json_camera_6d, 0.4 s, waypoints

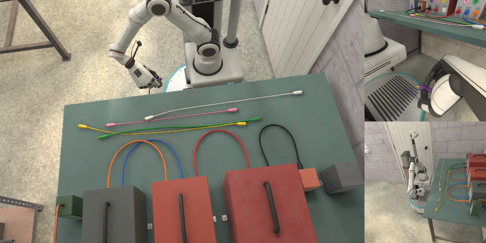R -134 -239 1600, 52 12 85, 45 81 -39, 1, tips 25 50 155, 26 80 157, 9 64 89, -14 61 79, -31 59 72. Base. Camera 2021, -7 -40 -92
{"arm": {"position": [-0.134, -0.239, 1.600], "rotation": [0.729, -0.581, -0.363, 0.449, 0.805, -0.388], "gripper": 0.001, "thumb": [0.025, 0.050, 0.155], "index": [0.026, 0.080, 0.157], "middle": [0.009, 0.064, 0.089], "ring": [-0.014, 0.061, 0.079], "little": [-0.031, 0.059, 0.072]}, "base": [0.000, 0.000, 0.000]}

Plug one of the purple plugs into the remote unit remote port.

{"arm": {"position": [-0.171, -0.274, 1.460], "rotation": [0.745, -0.422, -0.517, 0.219, 0.886, -0.408], "gripper": 0.000, "thumb": [0.026, 0.062, 0.149], "index": [0.028, 0.068, 0.150], "middle": [0.009, 0.063, 0.090], "ring": [-0.014, 0.062, 0.079], "little": [-0.031, 0.059, 0.072]}, "base": [0.000, 0.000, 0.000]}
